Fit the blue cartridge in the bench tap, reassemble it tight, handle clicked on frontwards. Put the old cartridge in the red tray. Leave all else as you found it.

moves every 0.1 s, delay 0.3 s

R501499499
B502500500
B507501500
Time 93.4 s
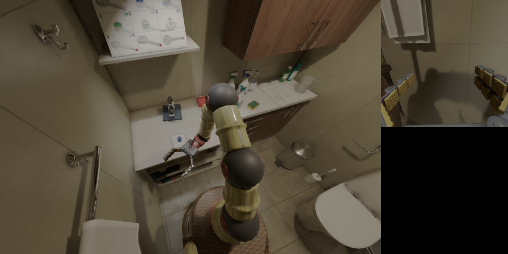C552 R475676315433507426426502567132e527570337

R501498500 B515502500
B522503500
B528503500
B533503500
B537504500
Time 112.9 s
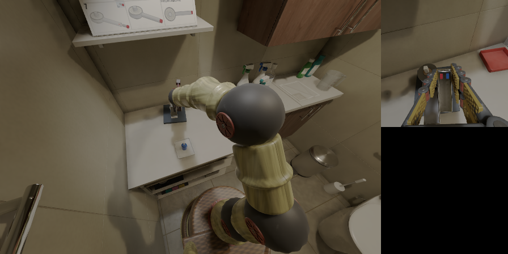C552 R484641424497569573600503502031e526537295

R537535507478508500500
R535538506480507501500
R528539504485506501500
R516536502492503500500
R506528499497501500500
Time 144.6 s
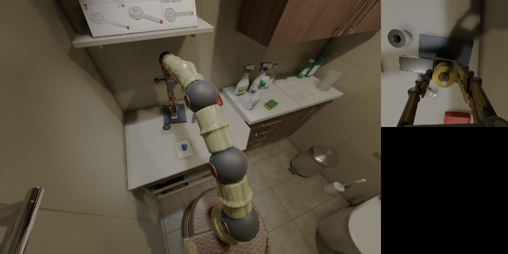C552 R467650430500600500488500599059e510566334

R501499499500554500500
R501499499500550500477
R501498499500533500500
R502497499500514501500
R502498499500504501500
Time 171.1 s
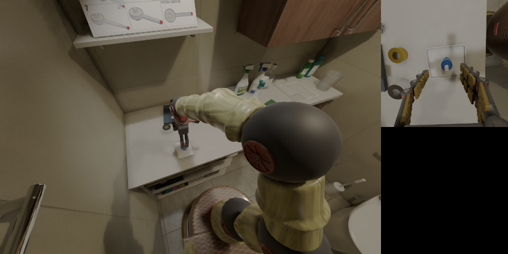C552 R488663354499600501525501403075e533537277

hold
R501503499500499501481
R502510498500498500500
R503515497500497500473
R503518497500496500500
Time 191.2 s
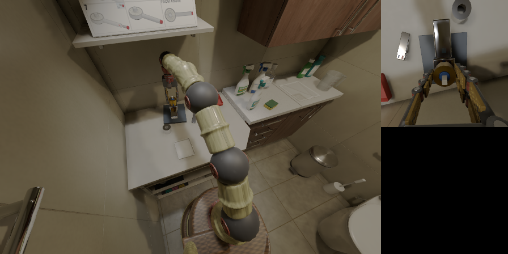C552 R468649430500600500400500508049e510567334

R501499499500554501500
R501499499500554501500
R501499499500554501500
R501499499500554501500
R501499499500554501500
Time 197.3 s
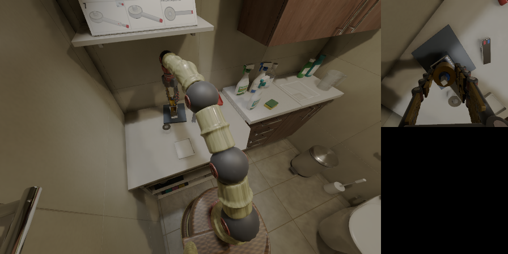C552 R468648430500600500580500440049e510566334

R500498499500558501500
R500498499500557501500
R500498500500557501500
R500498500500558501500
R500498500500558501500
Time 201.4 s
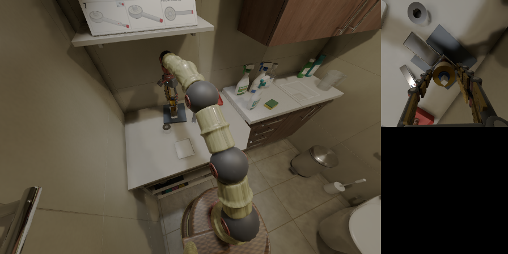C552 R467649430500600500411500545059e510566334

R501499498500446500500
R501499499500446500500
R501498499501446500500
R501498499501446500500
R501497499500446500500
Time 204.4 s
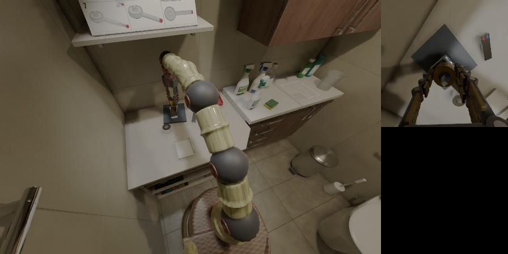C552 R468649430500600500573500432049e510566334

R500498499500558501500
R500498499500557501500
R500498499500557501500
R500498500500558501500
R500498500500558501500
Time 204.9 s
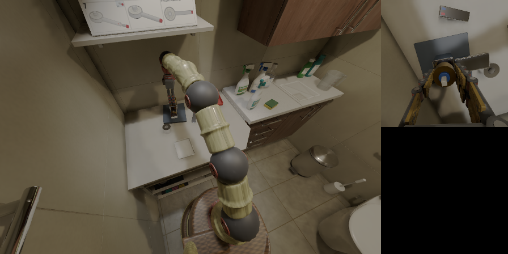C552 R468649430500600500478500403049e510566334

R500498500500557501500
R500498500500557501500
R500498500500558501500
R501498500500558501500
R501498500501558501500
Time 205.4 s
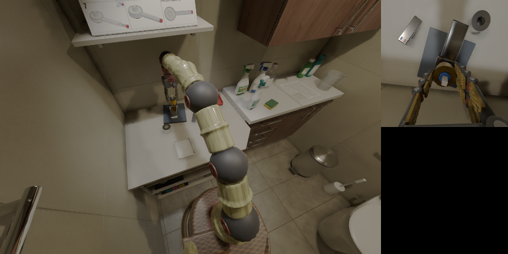C552 R468649430500600500405500470049e510566334

R501498500501558501500
R501498500501557501500
R501498500501557501500
R501498500501558501500
R501498500500558501500
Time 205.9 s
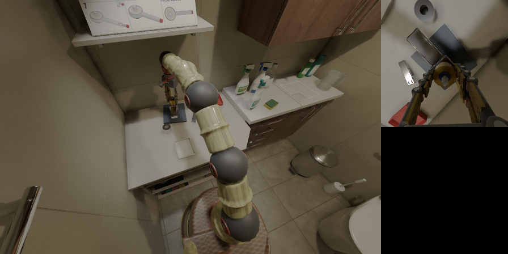C552 R468649430500600500427500568049e510566334

R501498500500557501500
R501498500500557500500
R501498500500558500500
R501498499500558500500
R501498499500554500510
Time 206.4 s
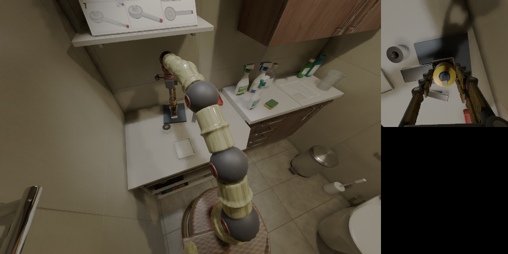C552 R467649430500600500522500598049e510566334

R501498499500535500500
R501498499500514500500
hold
hold
R502498499
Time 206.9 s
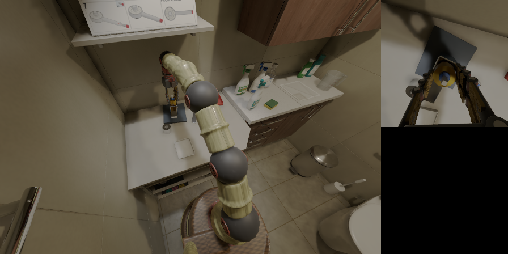C552 R467649430500600500582500557050e510566334

hold
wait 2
R501498499501478500500
R501498499501455500500
R501498498500445500500
R502498498500445500500
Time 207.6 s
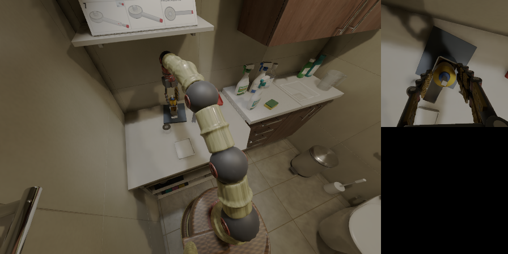C552 R468649430500600500580500560059e510566334

R502499499500445500500
R502498499500444500500
R501498499500444500500
R501498499500444500500
R501498499500445500500
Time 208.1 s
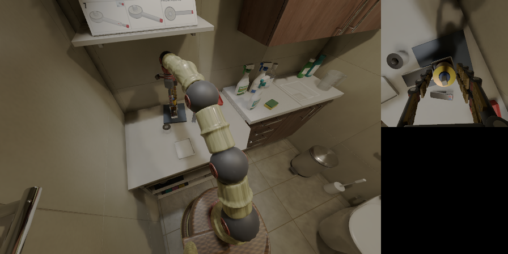C552 R468649430500600500494500600059e510566334

R501498499500445500500
R502498499501444500500
R502498499501444500500
R502498498500445500500
R501498499500445500500
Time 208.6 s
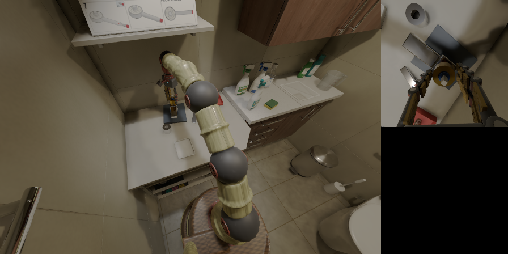C552 R467649430500600500412500548059e510566334

R501499499500444500500
R501498499500444500500
R501498499500445500500
R501498499501445500500
R502499499501444500500
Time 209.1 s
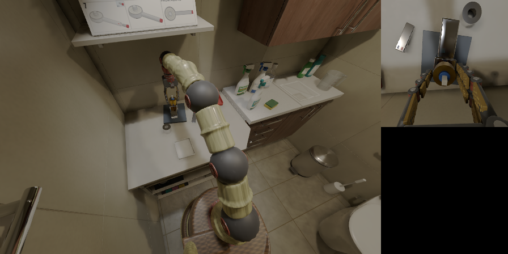C552 R468649430500600500413500451059e510566334

R502498499501444500500
R501498499500445500500
R501498499500445500500
R501499499501444500500
R502498499501448500477
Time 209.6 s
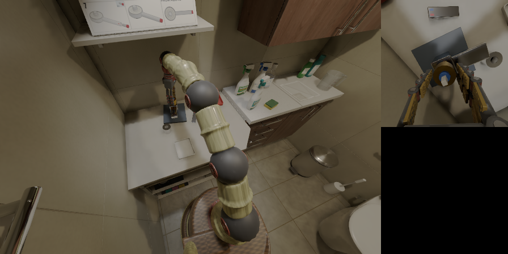C552 R468649430499600500496500400059e510566334

R501497498500466500500
R501498499500485500500
R501499499500496500500
R502499499500499500500
R501498499
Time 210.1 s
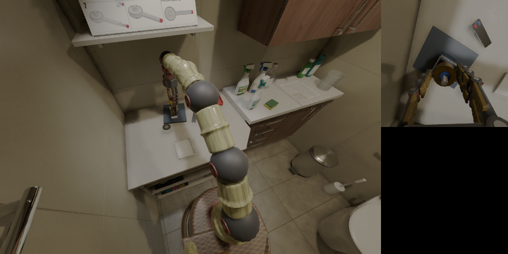C552 R467649430500600500569500428058e510566334

hold
R501498499501502500500
R501498499501507500500
R501498499500525500500
R501498499500543501500
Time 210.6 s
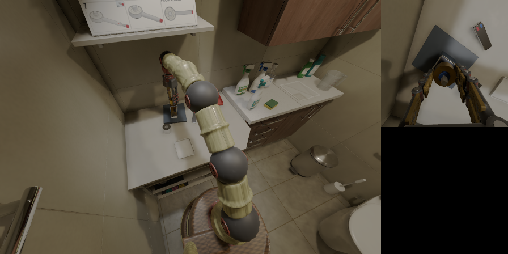C552 R468649430500600500571500429049e510566334

R501498499500553501500
R501498499500556501500
R501498499500556501500
R501498499500554501500
R501498499500545501500
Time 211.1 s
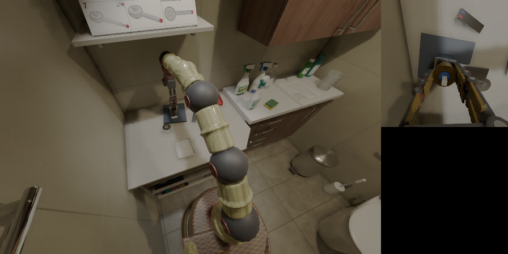C552 R468649430500600500514500401048e510566334

R501498499500535501500
R501498499500526501500
R501498499500520501500
R500498500500513501500
R500498500
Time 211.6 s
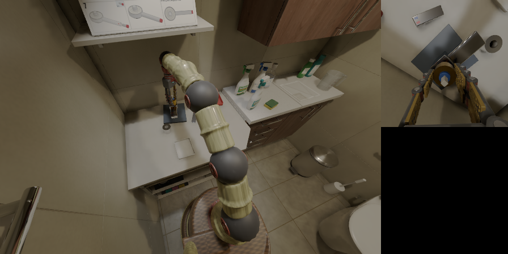C552 R468649430500600500439500421048e510566334

hold
hold
R501498499500500500500
hold
hold
hold
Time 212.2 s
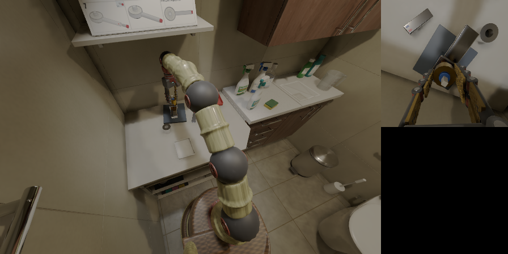C552 R468649430500600499429500430049e510566334

hold
hold
hold
hold
R501498499500500500510
R501498499500500500509
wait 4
R502496499501500501517
R501488499503502502500
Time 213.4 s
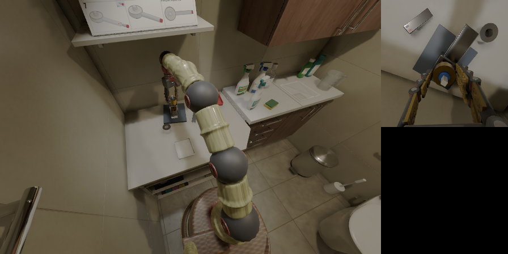C552 R468649430500600499429500430058e510566334

R501478499506501502500
R501470498508499502500
R501469495508495500530
R500478489508488496500
R500489483508481491500
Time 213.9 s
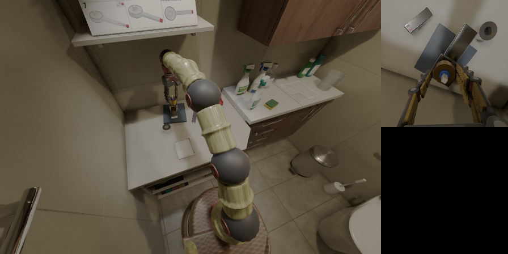C552 R468644430498600505428502430063e512560328

R499495475509473486500
R499497470510467482500
R499500467510464480500
R499504467510463479500
R499507468510463479500
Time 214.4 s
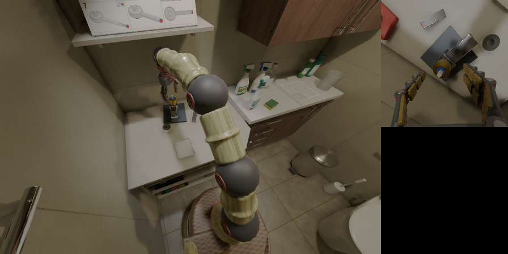C552 R467636422507597522456523413090e512549313

R499510467511463479500
R499512467511463480500
R498514467510464480500
R498514467510464479500
R497515468510463479500
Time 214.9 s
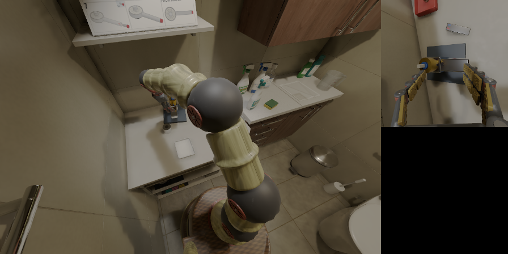C552 R466640406518585550532543416090e515540292

R497515467510463480500
R497515467510464480500
R497515468510464480500
R497514470510466482500
R497514475508471484500
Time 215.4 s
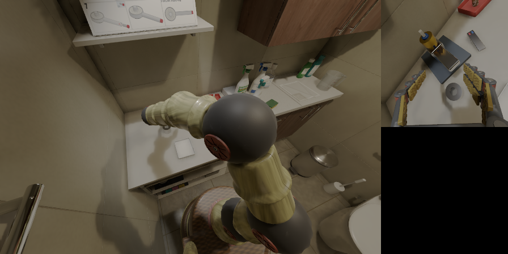C552 R464649389504568573589531466090e522539278

R497515482506477487500
R497520492504484491500
R498522499503490495500
R498519504501495498500
R499513505
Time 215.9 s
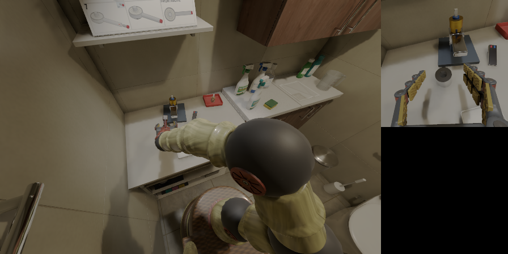C552 R461658377482558579598503520090e528543272

R500505503
hold
hold
hold
R500504503500500500490
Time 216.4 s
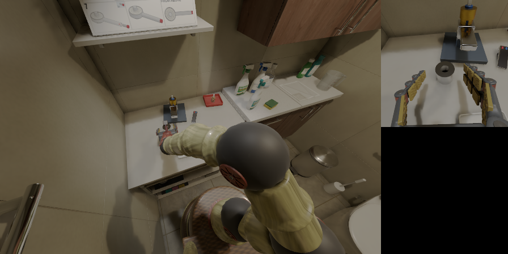C552 R461666378478558579596500526090e526547275

R499511508
R498516512
R497517513
R497516512
R498513511501500501486
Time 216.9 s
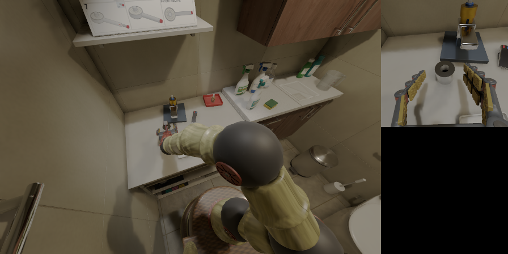C552 R460669380478558579596500526090e523550279

R499509509
R499507506
hold
R501500500
R501497500500500500500
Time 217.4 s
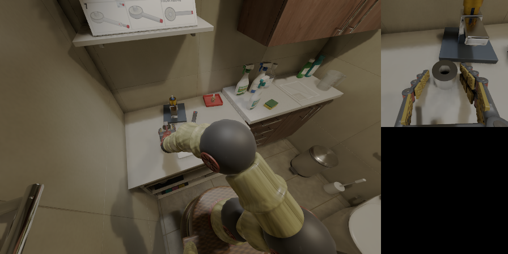C552 R458677386478557579596500526071e519556284

R501498499500500500473
hold
hold
hold
hold
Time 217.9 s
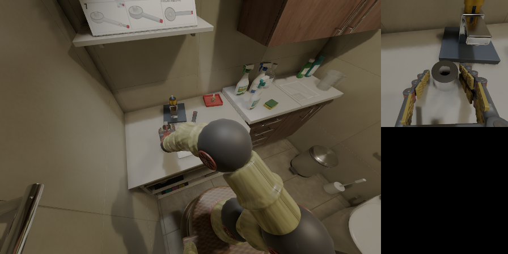C552 R458678387478557579596500526071e518556285

hold
hold
hold
hold
hold
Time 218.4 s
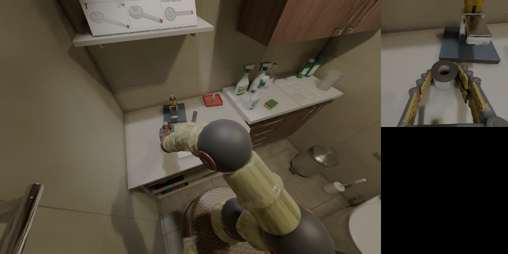C552 R458678387478557579596500526056e518556285

hold
hold
R502489500
R501479500
R499466501
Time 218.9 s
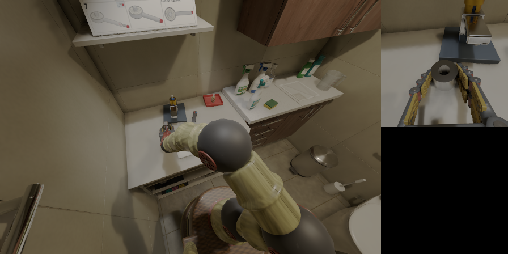C552 R458678387478557579596500526056e518556285

R496459503
R490451508500501500500
R486449514500502500500
R490450523500503500500
R499452532501504500500
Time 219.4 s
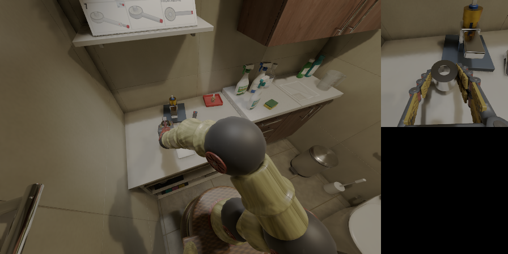C552 R456664388478557579596500526056e522547280

R511456540502505500500
R519460545502506501500
R523466547502507501500
R524470545502507500500
R522475539502506500500
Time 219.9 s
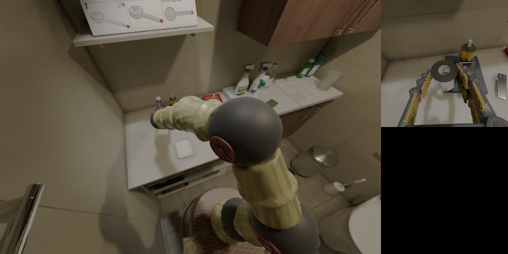C552 R456640404484557581598500520056e522538284

R519480532502505500500
R515489523503504500500
R511500515504503500500
R507512506506502500500
R503520500507501501500
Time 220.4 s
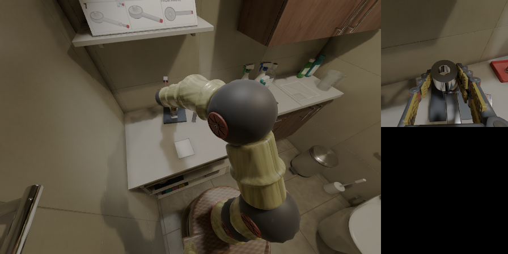C552 R466628425492555583600500509056e522538291

R501520497505500501500
R501514498503500501500
R501506498501500500500
hold
hold
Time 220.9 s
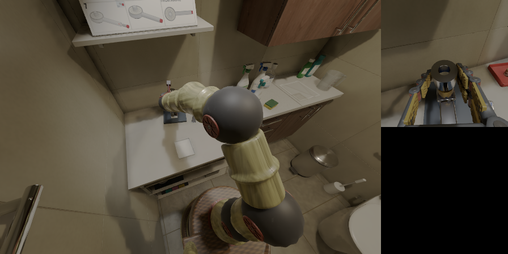C552 R468635428494547588600500507056e520544293

hold
R501499499
R501501500
R502503500
R502504499
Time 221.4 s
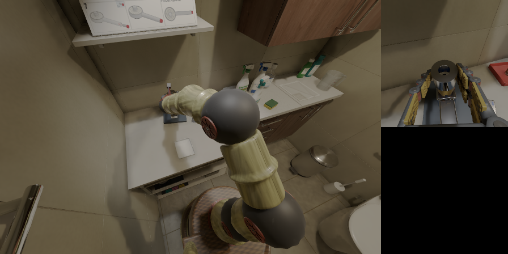C552 R468637427494547588600500507056e520545294

R501503499
R501503500499500500500
R501504500498500500500
R502504501496500500500
R502504501495500500500
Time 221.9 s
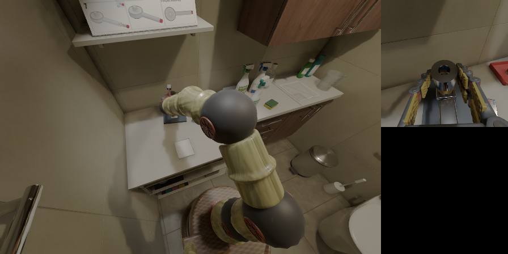C552 R467639428494547588600500507056e519546295

R501503501494500500500
R501502501494500500500
R501502501496500500500
R501503500497500500500
R501503499
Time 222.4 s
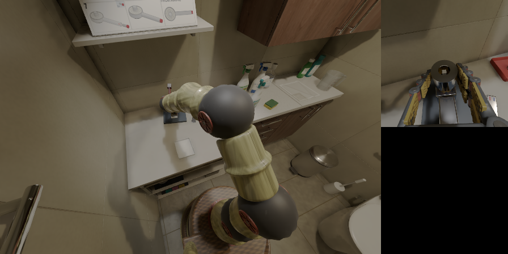C552 R468642429494555583600501507056e519544297

R501503499
R501504499
R501503500
R501504499
R501504499
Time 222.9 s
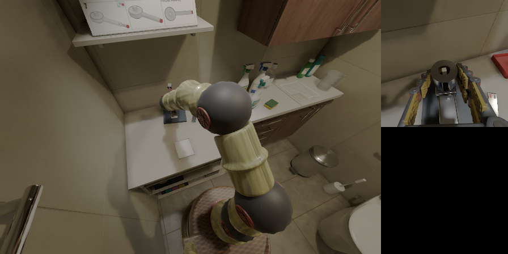C552 R467645429494557582600501507056e518545299

R501503499
R501503499
R501504499
R502504499
R502503499
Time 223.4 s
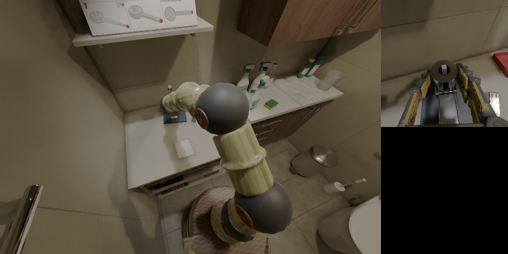C552 R467648429494557582600500507056e517546300

R501502499
R501501499
hold
hold
R501499499500500500510
